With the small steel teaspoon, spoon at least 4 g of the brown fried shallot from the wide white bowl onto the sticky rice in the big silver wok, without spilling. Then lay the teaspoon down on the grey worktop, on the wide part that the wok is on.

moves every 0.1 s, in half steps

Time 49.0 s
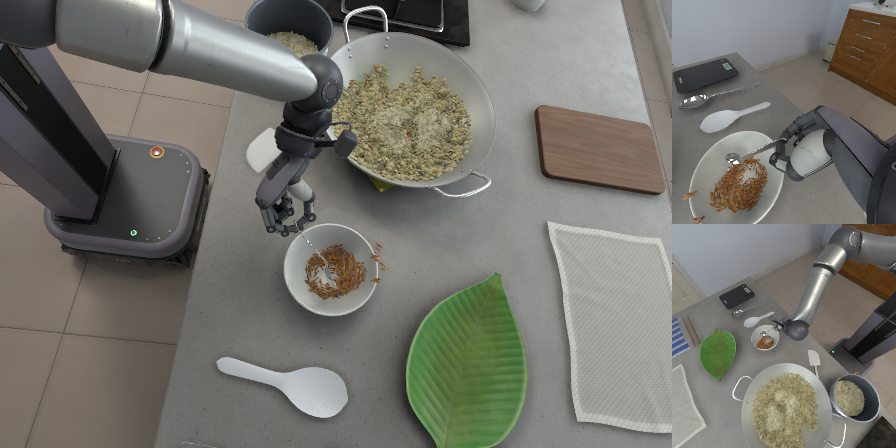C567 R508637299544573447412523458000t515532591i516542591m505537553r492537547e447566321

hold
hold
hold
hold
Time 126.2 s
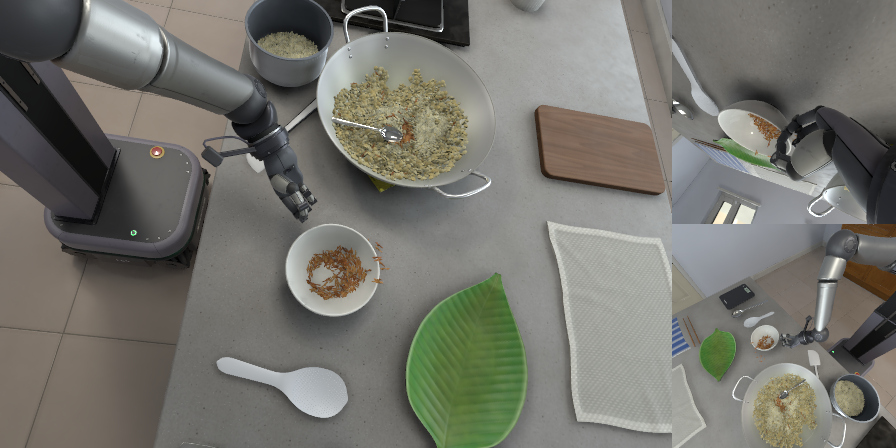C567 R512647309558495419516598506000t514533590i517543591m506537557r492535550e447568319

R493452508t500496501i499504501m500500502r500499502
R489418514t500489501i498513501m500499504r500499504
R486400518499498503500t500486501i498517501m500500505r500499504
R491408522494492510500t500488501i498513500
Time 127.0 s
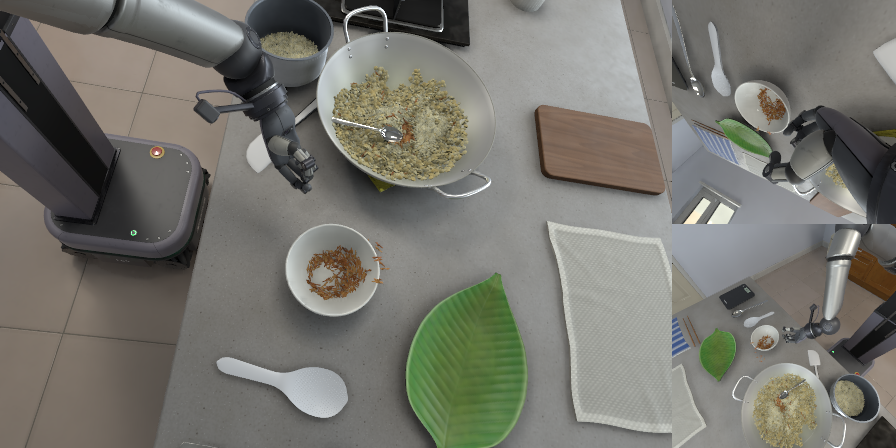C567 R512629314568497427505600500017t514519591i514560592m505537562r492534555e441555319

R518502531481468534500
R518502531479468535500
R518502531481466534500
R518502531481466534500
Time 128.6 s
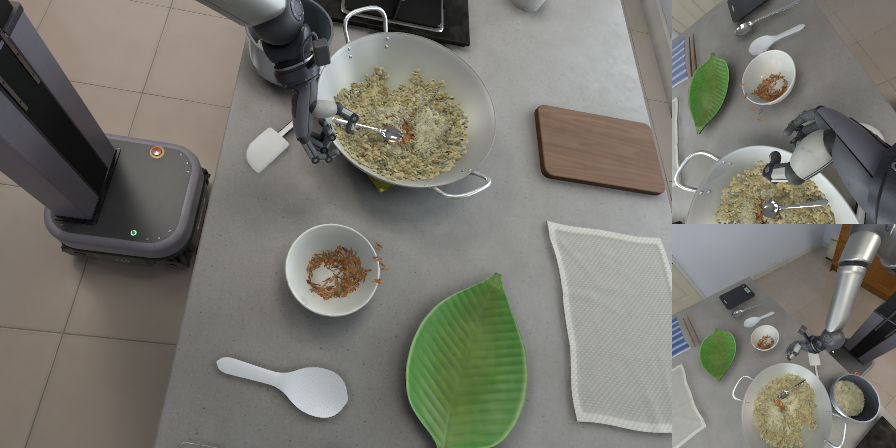C567 R525633335589542483456569442017t514519591i514560592m505537562r492534555e447552334

R517502530479466535500
R518502531481466534500
R518502531481466534500
R518502531482466536500
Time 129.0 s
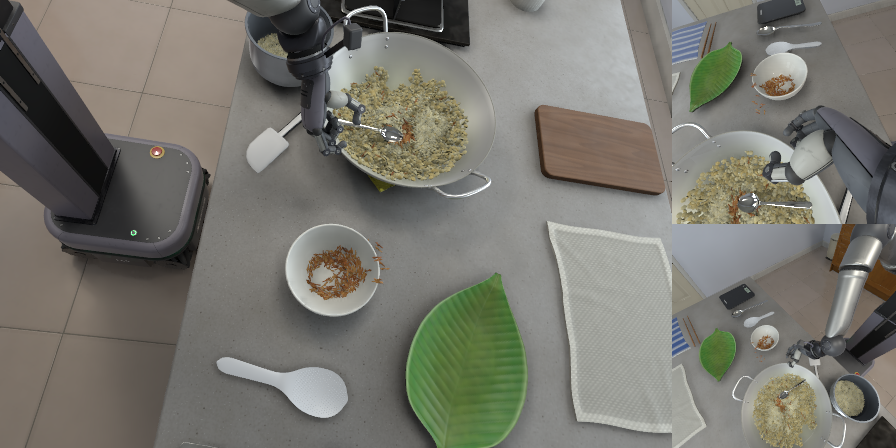C567 R528635341580559495457551425017t514519591i514560592m505537562r492534555e449554337

R518502531482466536500
R518502531481466534500
R518502531481466534500
R518502531481466534500
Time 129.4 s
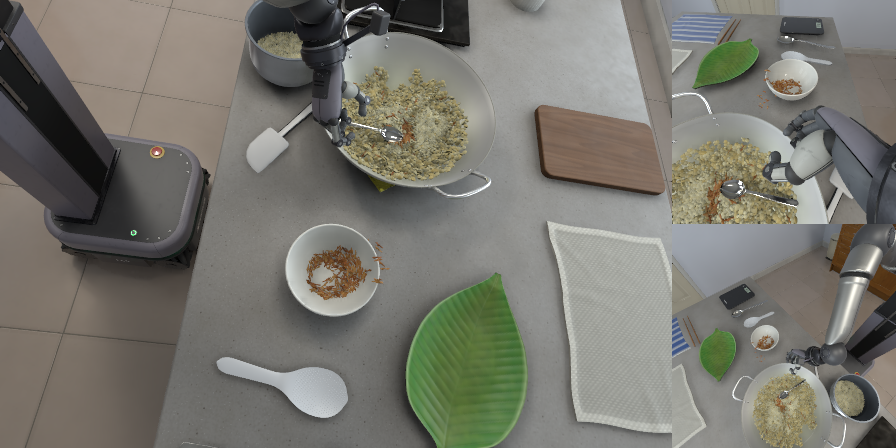C567 R531636346568574502464535413017t514519591i514560592m505537562r492534555e451557340

R519502531479466535500
R519502531481466534500
R519502531481466534500
R518502531481466534500
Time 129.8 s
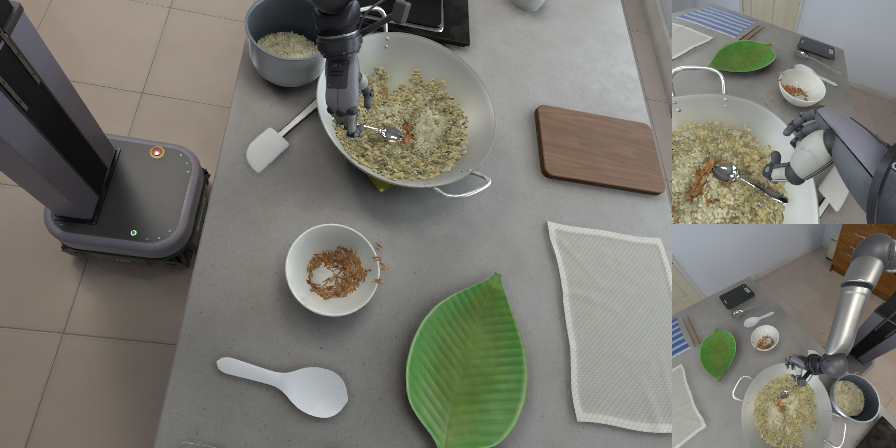C567 R534637350552586504477519405017t514519591i514560592m505537562r492534555e454562345

R518502531481466534500
R518502531481466534500
R518502531481468534500
R516500528483472528500
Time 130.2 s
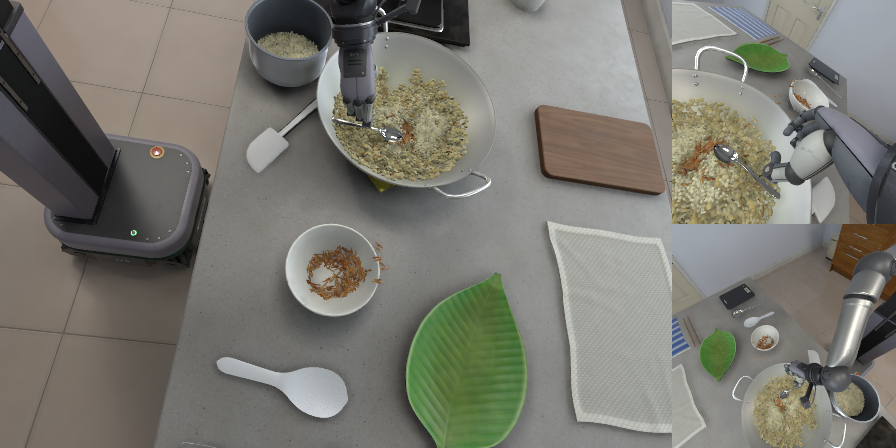C567 R536638355534594502492505400017t514519591i514560592m505537562r492534555e457568351

R511500522486478522500
R506500513491486513500
hold
R499498503
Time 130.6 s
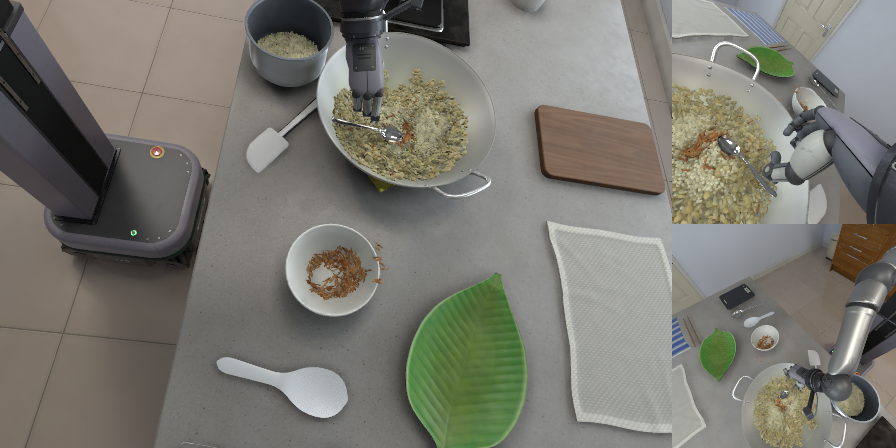C567 R537638357526597500500500400017t514519591i514560592m505537562r492534555e458572356

hold
hold
hold
hold
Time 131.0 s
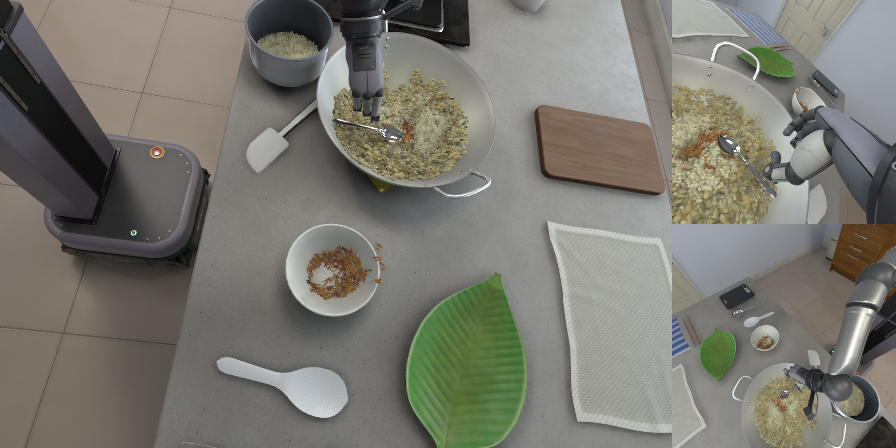C567 R537638357526597500500500400017t514519591i514560592m505537562r492534555e458572356

hold
hold
hold
hold
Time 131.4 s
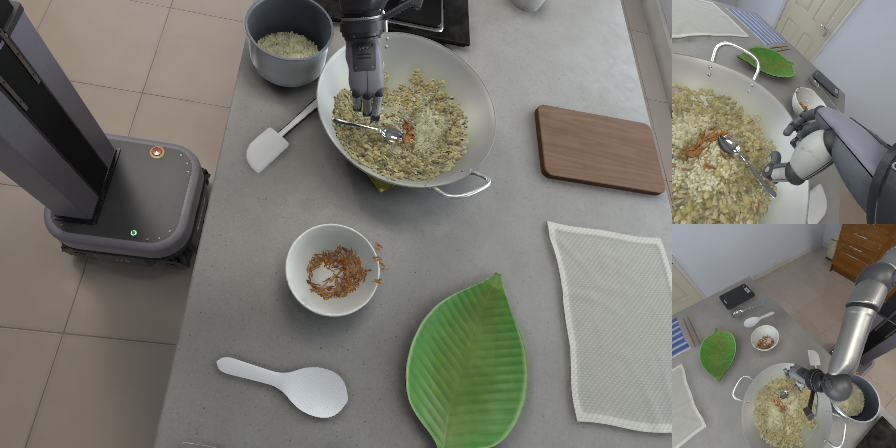C567 R537638357526597500500500400017t514519591i514560592m505537562r492534555e458572356

hold
hold
hold
hold
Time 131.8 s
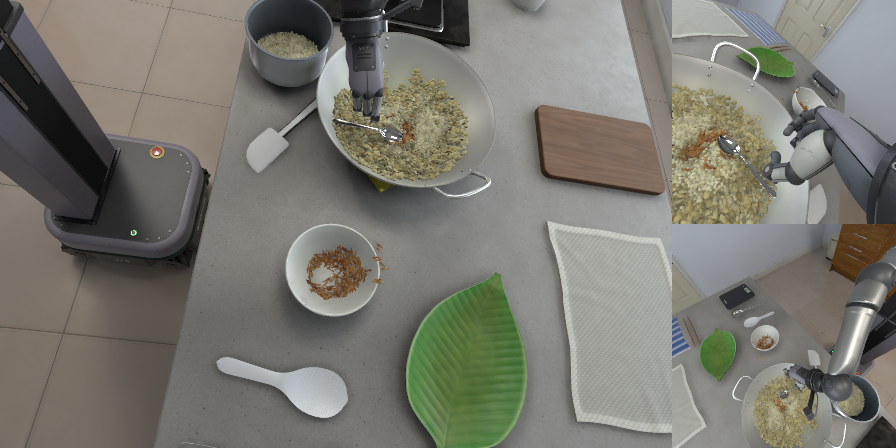C567 R537638357526597500500500400017t514519591i514560592m505537562r492534555e458572356

hold
hold
hold
hold
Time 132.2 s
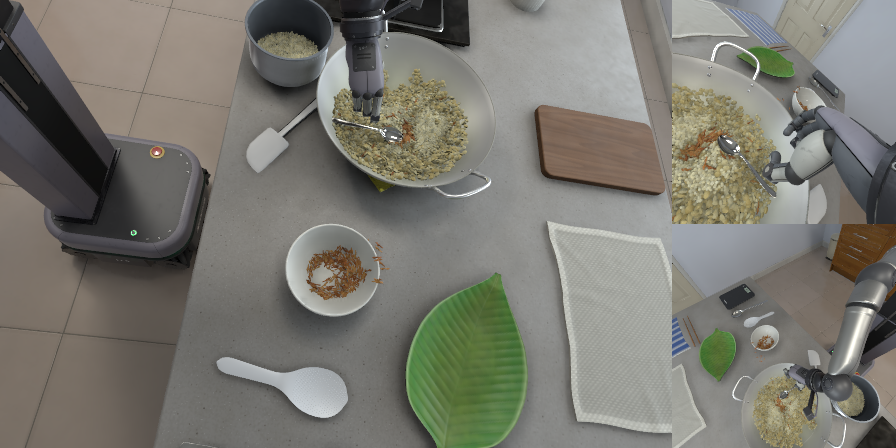C567 R537638357526597500500500400017t514519591i514560592m505537562r492534555e458572356

hold
hold
hold
hold
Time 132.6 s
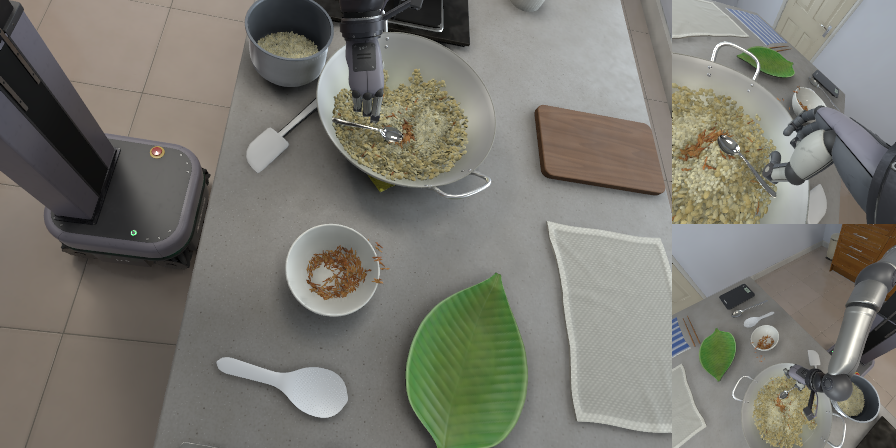C567 R537638357526597500500500400017t514519591i514560592m505537562r492534555e458572356

hold
hold
hold
hold
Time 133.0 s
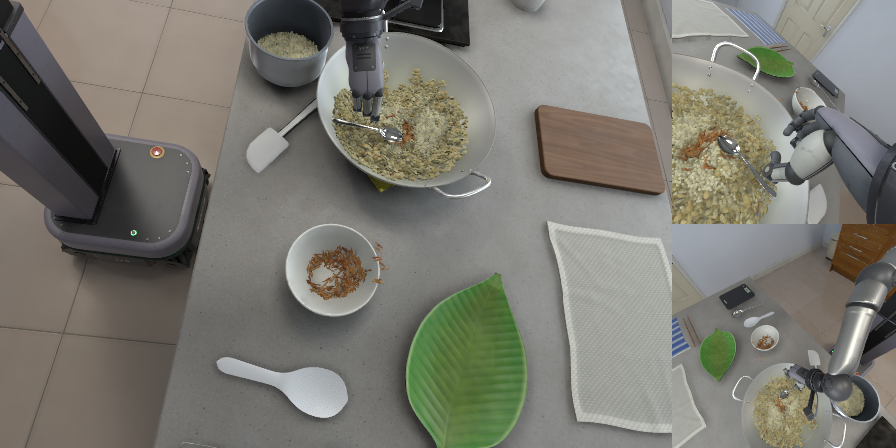C567 R537638357526597500500500400017t514519591i514560592m505537562r492534555e458572356

hold
hold
hold
hold
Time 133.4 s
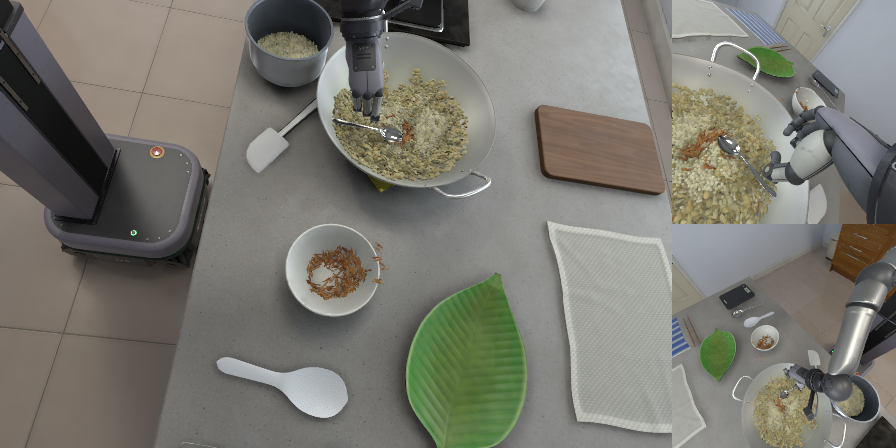C567 R537638357526597500500500400017t514519591i514560592m505537562r492534555e458572356

hold
hold
hold
R499508503504502498500t500503500i500498500
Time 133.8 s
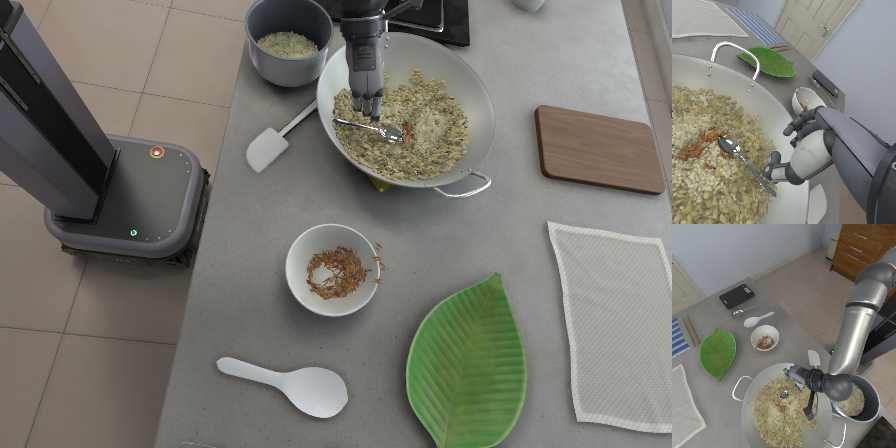C567 R537638357526597500500500400017t514519591i514560592m505537562r492534555e458572356

R501520506510506497500t500505499i500496499
R501538511516510497500t500503500i500497500
R502552513520514495500t500504499i501496499
R503562514523516493500t501509497i502491497m500500497r500500498
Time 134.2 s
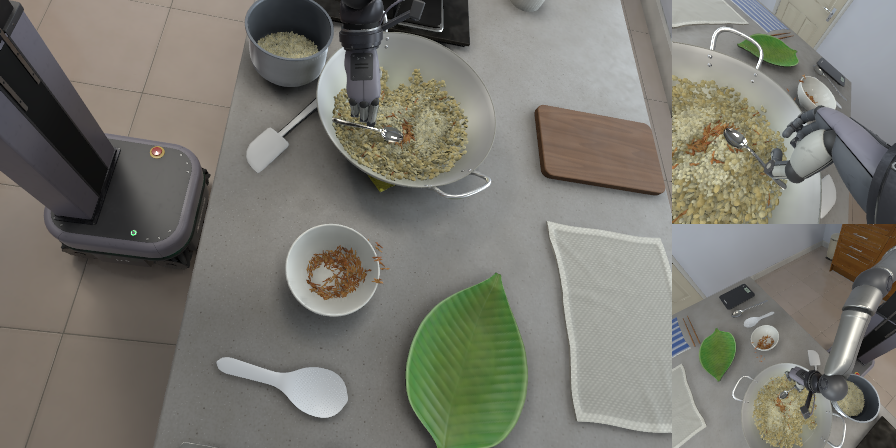C567 R538644359528596507495508400010t514523590i515555591m506537562r492534555e459576356

R503562514523518493500t500500499i500498500m500499500r500500501
R502554513522516494500t500504498i500495498m500500499r500500499
R501542511517512494500t500495502i499505502m500500502r500500501
R499526507t500497502
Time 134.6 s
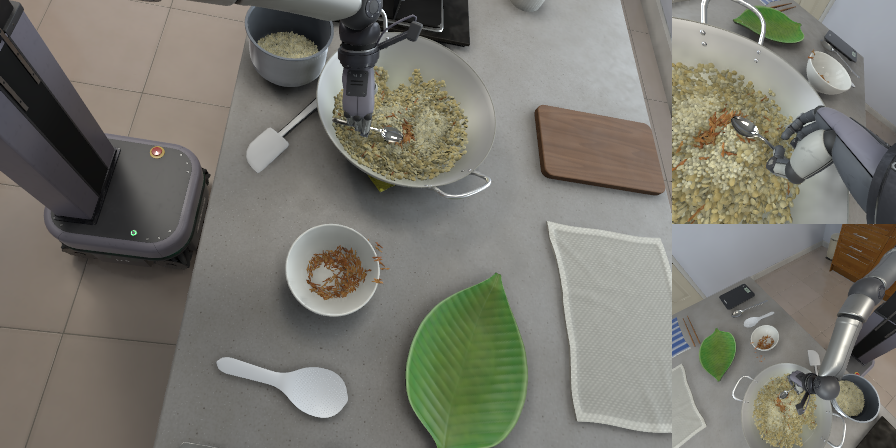C567 R539653361532593515487520403007t515525589i515553590m506537562r492534555e460583356

R497512504505504497500
hold
hold
R498498501
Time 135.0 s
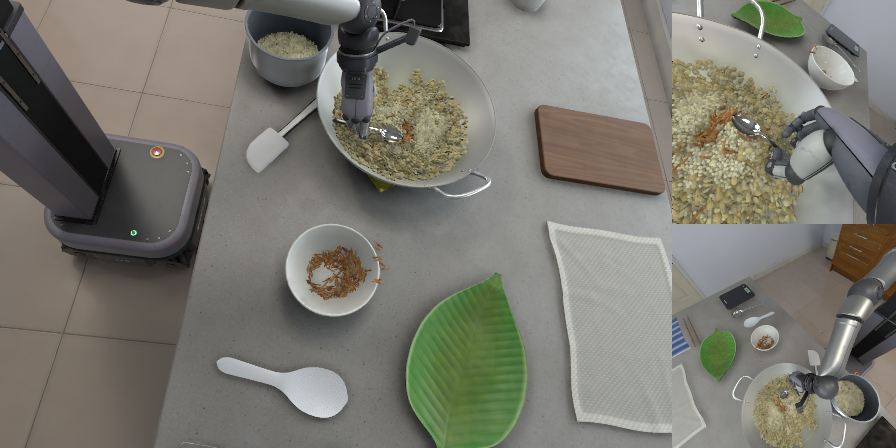C567 R539654361533593516486522403011t515523591i515556592m506537562r492534555e460583355

hold
hold
hold
hold
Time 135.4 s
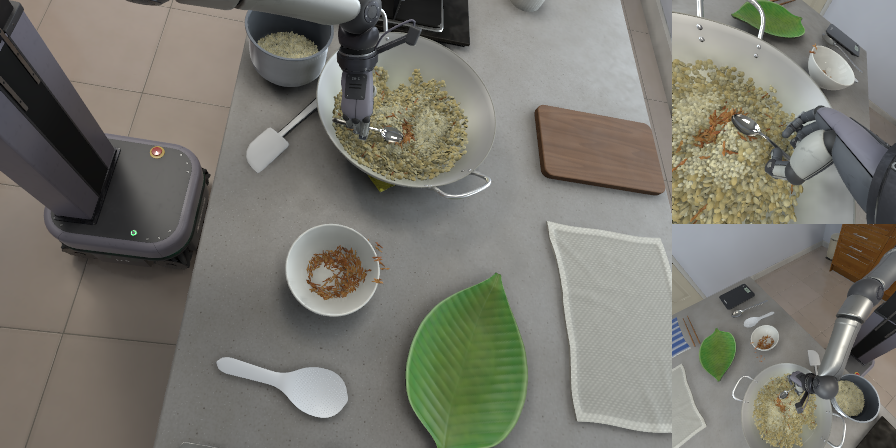C567 R539654361533593516486522403011t515523591i515556592m506537562r492534555e460584355

hold
hold
hold
hold
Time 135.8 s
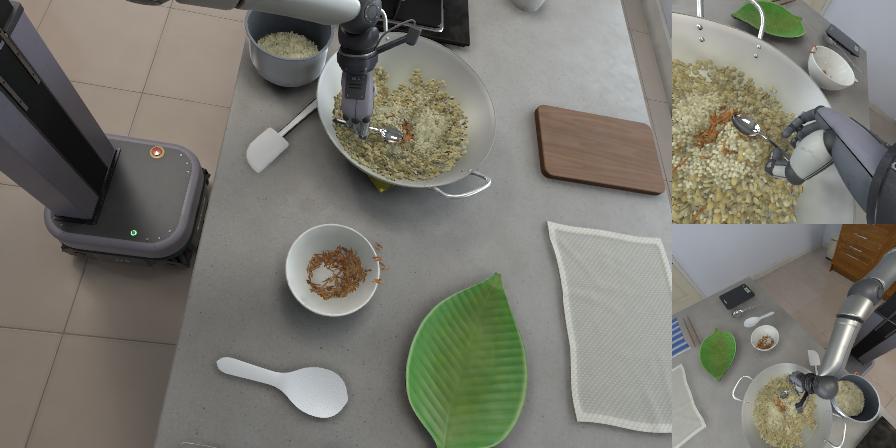C567 R539654361533593516486522403011t515523591i515556592m506537562r492534555e460584355

hold
hold
hold
hold
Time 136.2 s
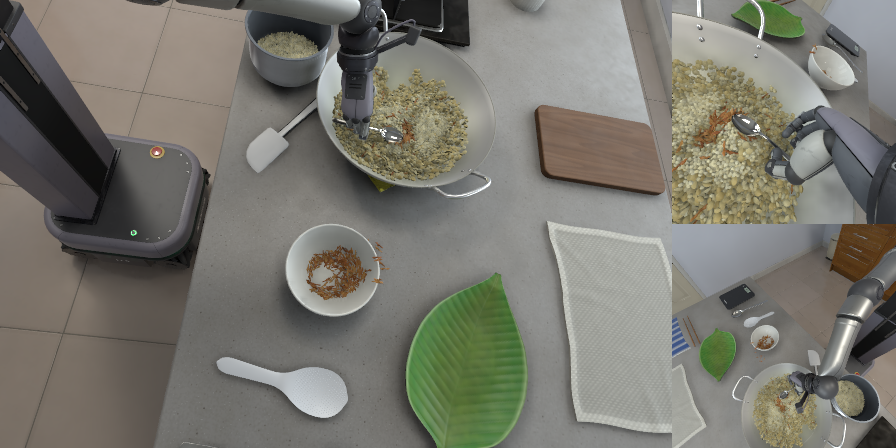C567 R539654361533593516486522403011t515523591i515556592m506537562r492534555e460583355

hold
hold
hold
hold
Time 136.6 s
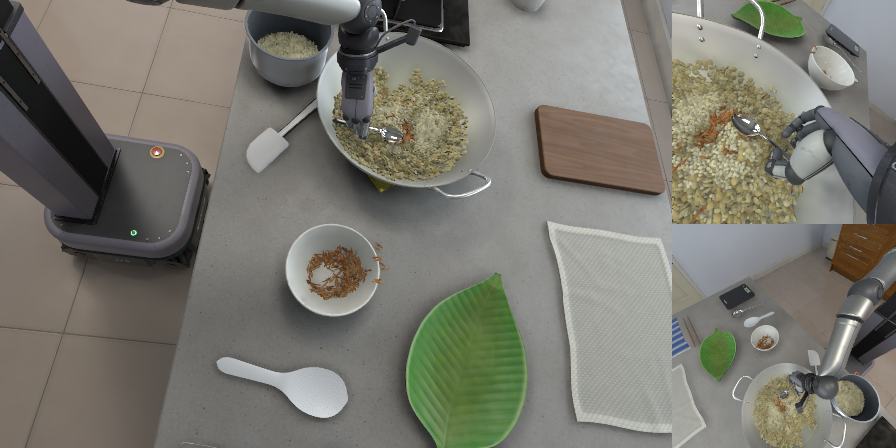C567 R539654361533593516486522403011t515523591i515556592m506537562r492534555e460583355

hold
hold
hold
hold
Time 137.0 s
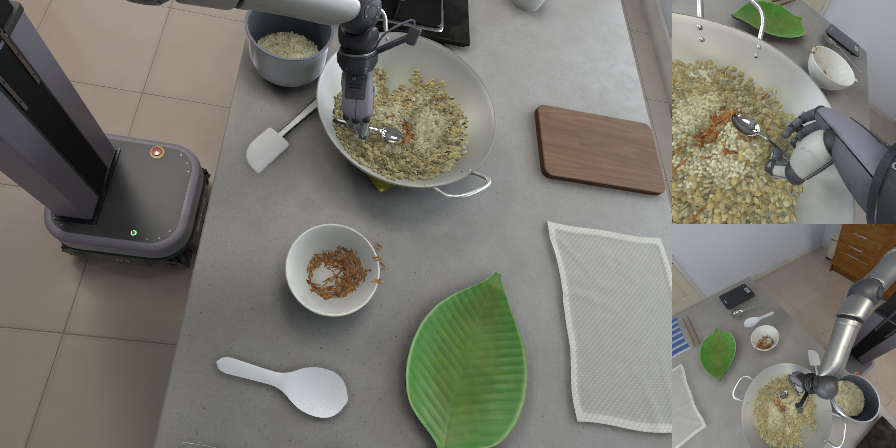C567 R539654361533593516486522403011t515523591i515556592m506537562r492534555e460583355

hold
hold
hold
hold
